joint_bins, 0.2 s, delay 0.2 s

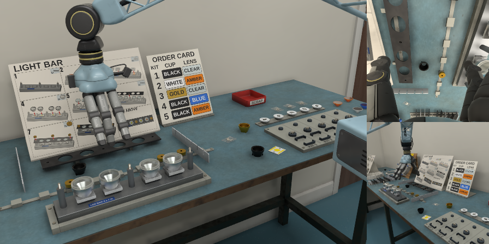R joints -20 65 53 70 -49 68 -115, 630 601 927, -3 0 -100, -99 -15 3, 152, tips 0 -92 176, 30 124 157, 0 89 178, -30 124 157. Torso joints 523. Base. Camera -289 663 1308, 88 -28 -39, -32 -95 -4

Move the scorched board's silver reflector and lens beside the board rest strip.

128 122 128 140 129 123 137 216 128 132 128 128 128 128 128 122 127 128 128 128 128 128 128 128
